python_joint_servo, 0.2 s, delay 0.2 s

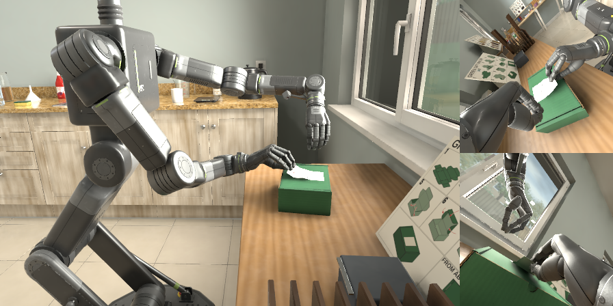R joints 29 -6 -76 65 -76 -85 103, 503 66 868, 88 -20 -44, 42 -10 90, 0, tips 16 42 124, 21 52 126, 5 53 124, -12 48 121, -28 49 110. L joints 71 21 -63 39 103 -82 -84, 583 152 910, -1 -5 -100, 9 99 -5, 0, tips 14 -39 124, 21 -48 125, 4 -49 125, -12 -51 122, -28 -53 109. Torso joints 338. Base. Camera 373 -920 1216, -6 95 -29, 100 6 -3
right.servo_j([0.507, -0.096, -1.335, 1.137, -1.323, -1.480, 1.794])
right.gripper.move(0.000)
right.move_thumb(0.016, 0.042, 0.124)
right.move_index(0.021, 0.052, 0.126)
right.move_middle(0.005, 0.053, 0.124)
right.move_ring(-0.012, 0.048, 0.121)
right.move_little(-0.028, 0.049, 0.110)
left.servo_j([1.240, 0.364, -1.103, 0.689, 1.803, -1.434, -1.470])
left.gripper.move(0.000)
left.move_thumb(0.014, -0.039, 0.124)
left.move_index(0.021, -0.048, 0.125)
left.move_middle(0.004, -0.049, 0.125)
left.move_ring(-0.012, -0.051, 0.122)
left.move_little(-0.028, -0.053, 0.109)
torso.move(0.338)
base.move(0.000, 0.000, 0.000)

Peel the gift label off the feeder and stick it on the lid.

right.servo_j([0.507, -0.096, -1.334, 1.140, -1.320, -1.478, 1.791])
right.move_thumb(0.016, 0.053, 0.120)
right.move_index(0.020, 0.043, 0.123)
right.move_middle(0.005, 0.050, 0.123)
right.move_little(-0.028, 0.050, 0.110)
left.move_thumb(0.014, -0.043, 0.122)
left.move_index(0.022, -0.049, 0.125)
left.move_middle(0.004, -0.050, 0.125)
base.move(0.000, 0.000, -0.001)
